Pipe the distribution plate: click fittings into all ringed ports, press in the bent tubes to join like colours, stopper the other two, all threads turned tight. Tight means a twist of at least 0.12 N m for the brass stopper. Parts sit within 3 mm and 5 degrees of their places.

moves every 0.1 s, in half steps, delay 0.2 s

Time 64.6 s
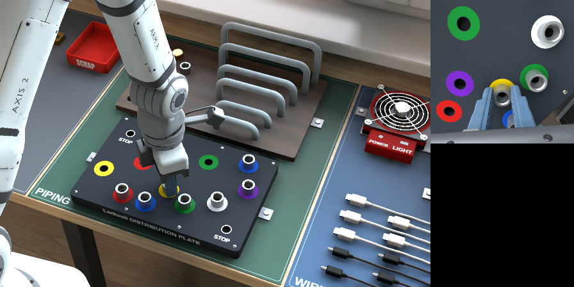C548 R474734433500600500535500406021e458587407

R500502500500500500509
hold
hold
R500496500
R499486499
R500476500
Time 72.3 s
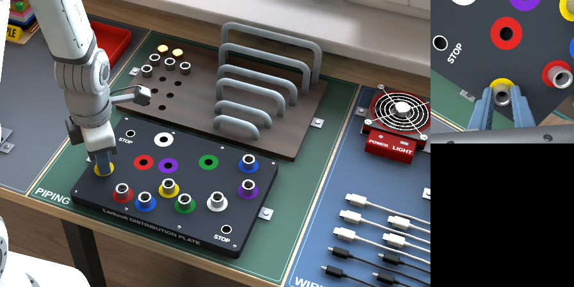C548 R444734444500600500535500406021e437586417

R500508500
R500504500
R500502500500500500510
R500502500500500500509
hold
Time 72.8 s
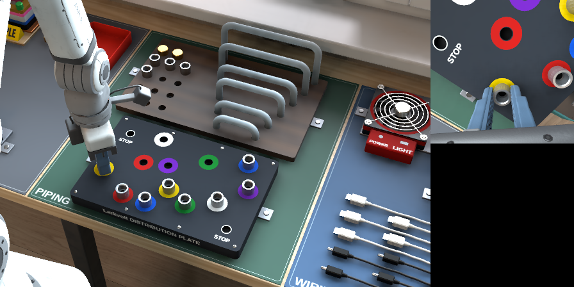C548 R444734444500600500535500406021e437586416

hold
R500498500
R500488500
R500476500
R500464506
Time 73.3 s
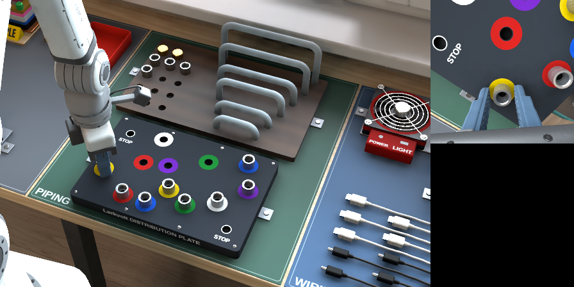C548 R444733445500600500535500406030e437586416

R503458517
R510468542
R514484567
R517500587
R519508597
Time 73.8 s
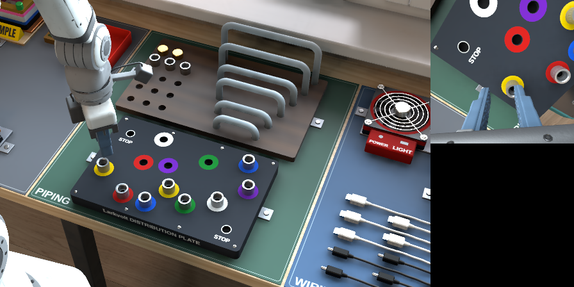C548 R445725453500600500535500406030e436583412

R521510598
R521510598
R521510598
R521510601
R521510601
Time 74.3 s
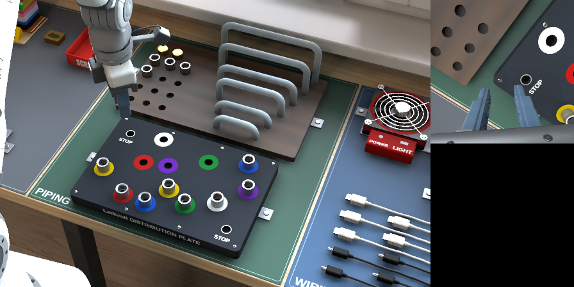C548 R451727480500600500535500406030e438594425

R521512598
R519510591
R517508581
R512506560
R508504538
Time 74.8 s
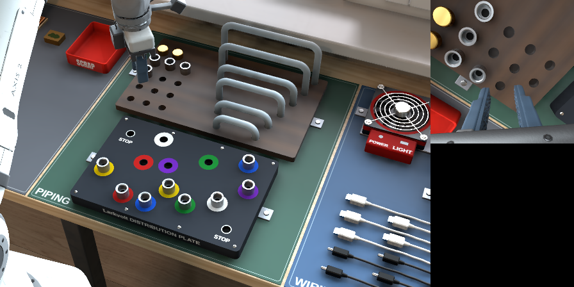C548 R456730505500600500535500406030e441610436

R505502518
hold
hold
R499498499
hold
hold
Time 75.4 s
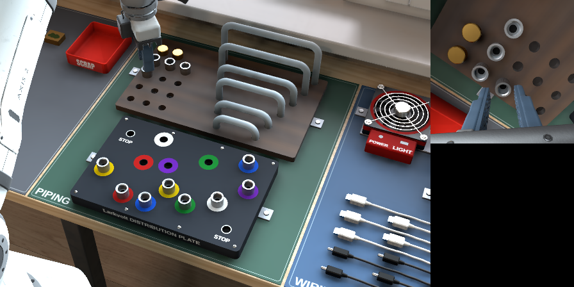C548 R457731511500600500535500406030e441615439

R500510500
R500520497
R500524497
R500520500
R500512500
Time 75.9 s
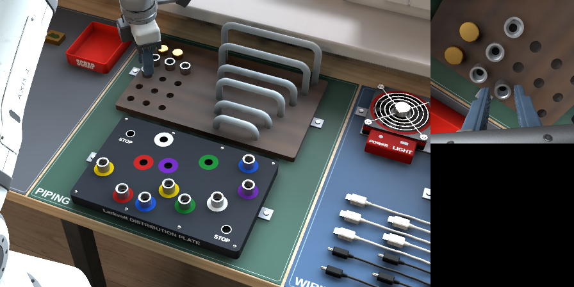C548 R457734510500600500535500406030e442616440

R500506500
hold
hold
R500500500500500500470
hold
hold
